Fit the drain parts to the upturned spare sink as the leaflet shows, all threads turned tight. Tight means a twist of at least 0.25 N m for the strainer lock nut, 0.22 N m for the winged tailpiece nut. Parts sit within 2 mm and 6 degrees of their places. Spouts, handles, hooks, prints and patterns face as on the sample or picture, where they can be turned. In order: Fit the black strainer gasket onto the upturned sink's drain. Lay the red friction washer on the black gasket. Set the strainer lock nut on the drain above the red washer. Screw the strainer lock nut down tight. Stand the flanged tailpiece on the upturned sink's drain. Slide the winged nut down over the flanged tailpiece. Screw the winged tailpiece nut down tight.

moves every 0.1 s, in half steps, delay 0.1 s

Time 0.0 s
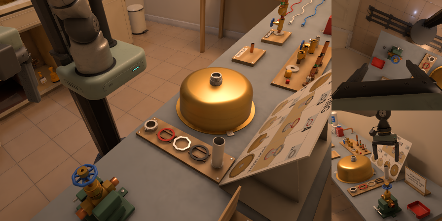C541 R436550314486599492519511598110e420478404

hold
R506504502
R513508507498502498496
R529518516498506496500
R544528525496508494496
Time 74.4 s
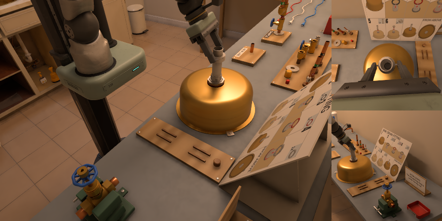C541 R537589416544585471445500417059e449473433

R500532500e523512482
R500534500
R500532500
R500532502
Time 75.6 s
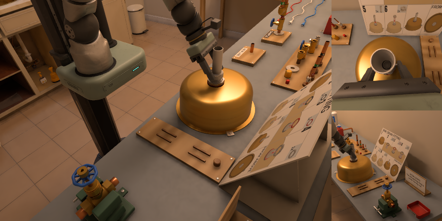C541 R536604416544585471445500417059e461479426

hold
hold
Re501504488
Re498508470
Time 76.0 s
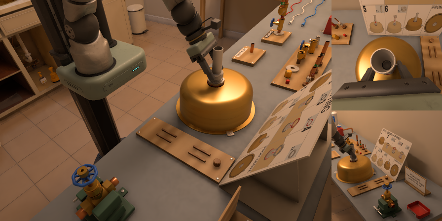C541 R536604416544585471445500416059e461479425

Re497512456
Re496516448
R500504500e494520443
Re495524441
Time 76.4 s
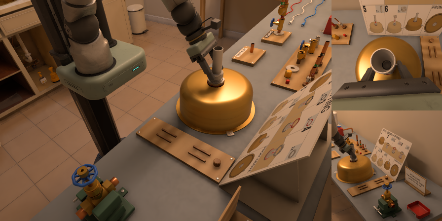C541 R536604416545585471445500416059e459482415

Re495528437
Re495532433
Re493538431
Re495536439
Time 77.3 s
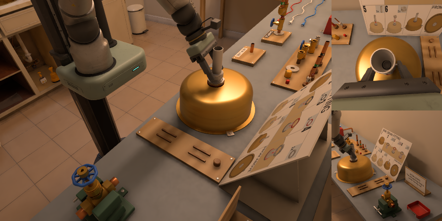C541 R536604416545585471445500416059e457490398

R500502498500524500500
R500502498500552500500e543514513
R500504498500576500500
R500504498500592500500
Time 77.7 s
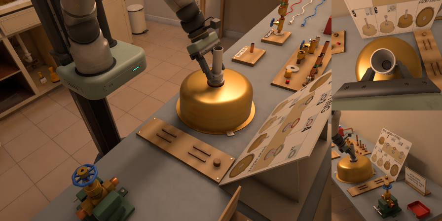C541 R536604416532585458420500440059e465492401

R500504498500602500500e574538524
R498504498500602500500
R498504498500602500500
R498504500500602500500e554546506
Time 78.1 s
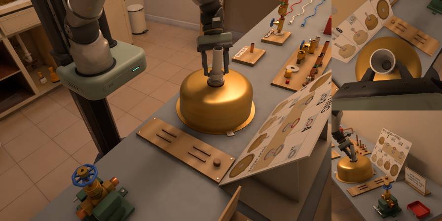C541 R536604416493585447401500513059e480500406

R498504500500602500500
R498504500500602500500
R498504500500602500500e525538486
R498504500500602500500
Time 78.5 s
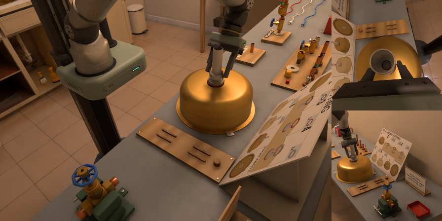C541 R535604416458585467438500579059e488509405

R498504502500604500500
R500504502500604500500e492520469
R500502502500602500500
R500502502500602500500
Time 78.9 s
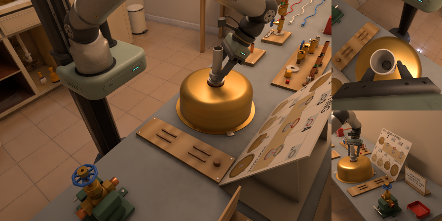C541 R535604416447585506512500599059e487513399

R500502502500602498500e459490461
R502502502500604500500
R502502502500604500500
R502502502500602500500
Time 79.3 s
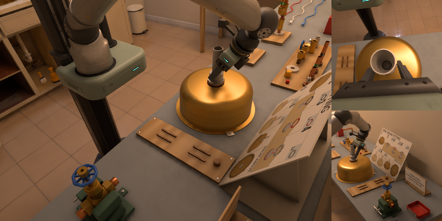C541 R536604417467585541579500562059e477509392

R502502502500602500500e431454485
R502502500500604500500
R504502500500602500500
R504502500500602500500
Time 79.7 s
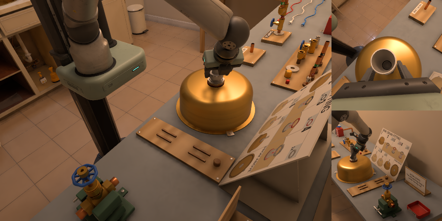C541 R536604417506585553599500489059e462498391

R504502500500602500500
R504502500498602500500
R504502498498602502500
R504502498500602502500
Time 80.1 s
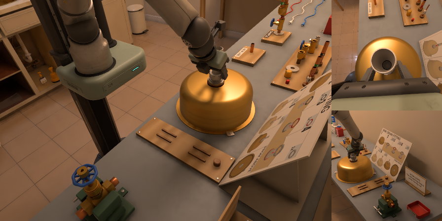C541 R536604417542585533563500422059e452487400

R504502498500602500500
R502502498500602502500
R502502498500600502500e534476577
R502502498500598500500
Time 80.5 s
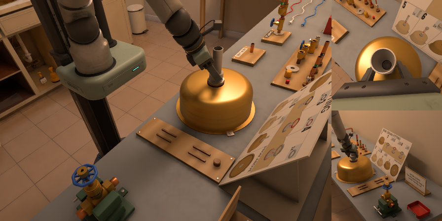C541 R536604416553585494490500401059e454480413

R502502498500582500500
R500502500500560500500
R500502500500532500500
R500502500500510500500
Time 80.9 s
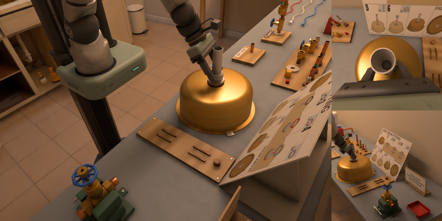C541 R536604416545585471446500416059e460480421

hold
hold
R500500500500500500500
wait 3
R500500500500498500515
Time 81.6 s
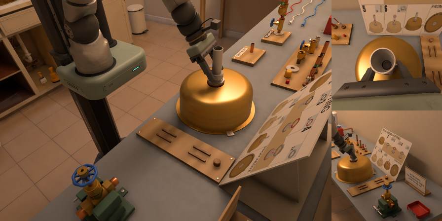C541 R536604416544585471445500417059e461480421

hold
hold
hold
R502500500500490500500
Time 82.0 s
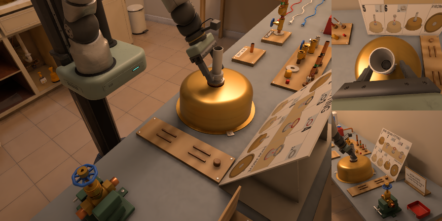C541 R536604416544585471445500417074e460480421

R502500500500464500500
R504500500500436500500
R504500502500408500500
R502500504500390500500
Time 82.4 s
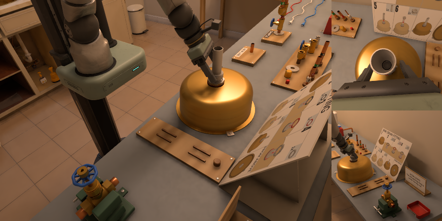C541 R537604416552585488477500403074e455480414

R498498502502384500500
R498498502502382500500
R500500502500382500500
R500502500500382500500
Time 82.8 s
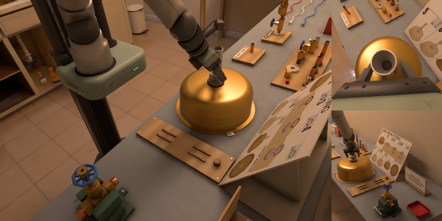C541 R537604417542585532561500421074e453488398

R498502502502384500500
R496500502502384500500
R496500502500384500500
R496500502500384500500
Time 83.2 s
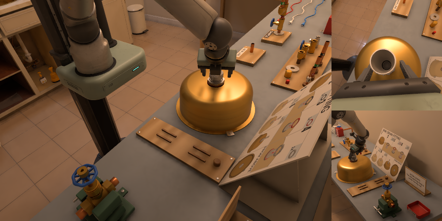C541 R536604417502585553600499498074e465501390

R496500502500384502500
R498500502500384502500e575552518
R498500502500384500500
R496500500500384500500
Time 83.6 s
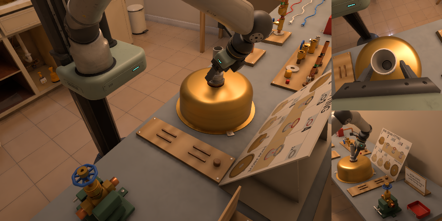C541 R536604417460585535565500576074e481512393

R498500500498382500500
R498500500498382500500e531502539
R498500500500384502500
R500500498500384500500
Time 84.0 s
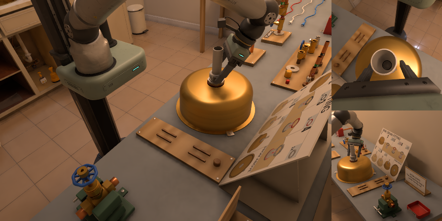C541 R535604416448585490481500598074e488513402

R502500498500382500500e488464523
R502498498500384500500
R502500498500386500500e464456503
R502500500500384498500
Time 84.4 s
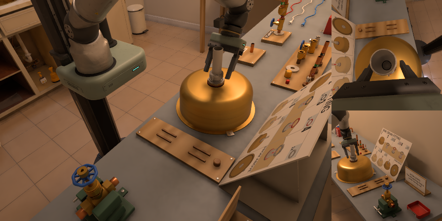C541 R536604416475585454412500547074e483504405

R502500498500384498500e439454485
R502498500500384500500
R504500500500384500500e420462470
R502500502500394500500
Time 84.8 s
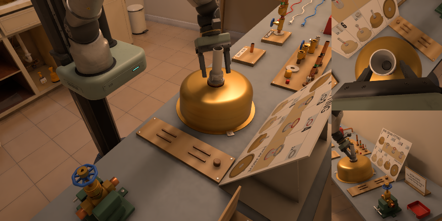C541 R536604416520585451408500461074e468495400

R500500500500418500500
R502500502500444500500e454490476
R502500500502470500500
R500500498502488498476
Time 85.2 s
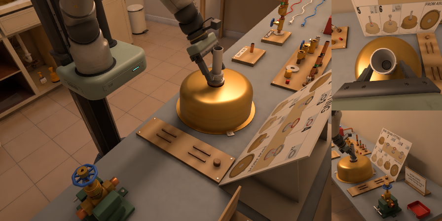C541 R536604416543585469443499418074e458492396

hold
R500500500500500500500
hold
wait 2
R500500498500524500500
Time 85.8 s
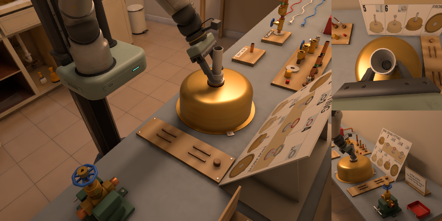C541 R536604416544585471445500416059e457492395

R500500498500552500500
R500500498500576500500e560518523
R500500498500594500500
R500500498500600500500
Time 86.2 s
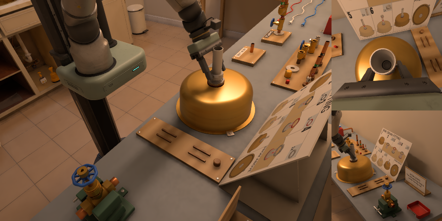C541 R536604416528585455415500448059e469495401

R498500498500602500500e569538521
R498500498500602500500
R498500500500602500500e552544508
R498500500500602500500
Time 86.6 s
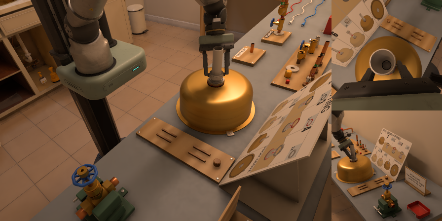C541 R536604416488585449403500523059e482504405

R498500500500602500500
R498500500500602500500e527538490
R498500502500602502500
R498500502500602502500
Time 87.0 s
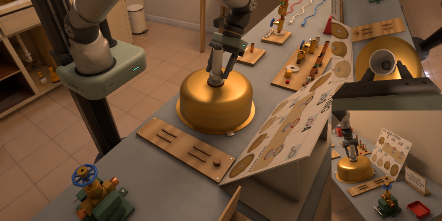C541 R535605416456585472447500585059e488511403

R500500502500602500500e494522469
R500500502500602500500
R500500502500602500500
R500500502500600500500
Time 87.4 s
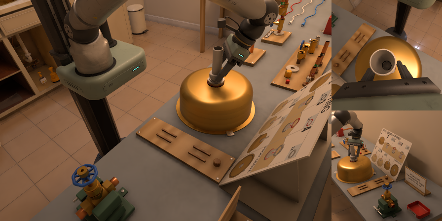C541 R535605417449585512523500597059e485514396

R502500502500600500500e451482462
R502500502500602500500
R502500502500602500500
R502500502500600500500
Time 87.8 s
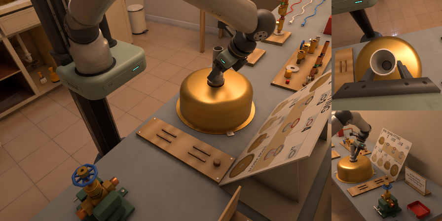C541 R536605417472585545585500553059e473507390

R504500500500600500500
R504500500500600500500e433448507
R504500500500600500500
R504500500500600500500
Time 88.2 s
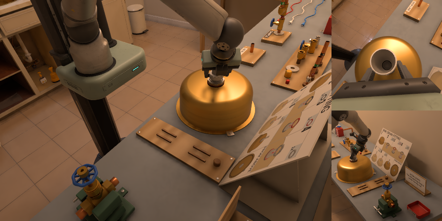C541 R536605417511585552598500479059e458496391

R504500498500602500500
R504500498500602500500
R504500498500600502500
R504500498500600502500
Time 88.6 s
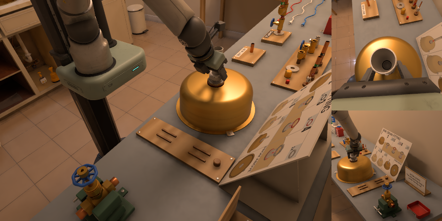C541 R536605417545584529554500416059e451485401

R502500498500600502500
R502500498500600502500
R502500498500596500500
R502500498500580500500e539492565
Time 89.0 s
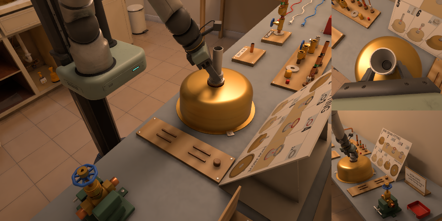C541 R536605416552585489479500402059e457480417

R500500498500560500500
R500500500500532500500
R500500500500510500500
hold
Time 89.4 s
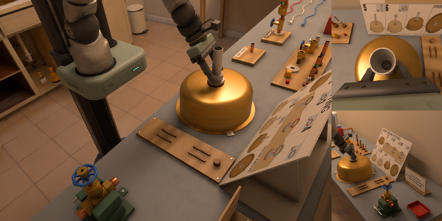C541 R536605416544585471445500417059e461480422

hold
R500500500500500500500
hold
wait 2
R500500500500498500515
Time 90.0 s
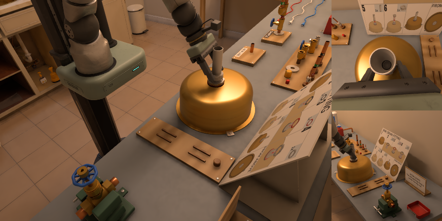C541 R536605416544585470444500417059e461480422

hold
hold
hold
R502500500500488500500
R502500500500464500500
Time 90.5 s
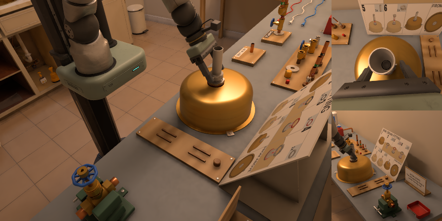C541 R536605416544585471446500416074e461480422

R502500500500436500500
R502500502500410500500
R502500502500394500500
R500498502502386500500
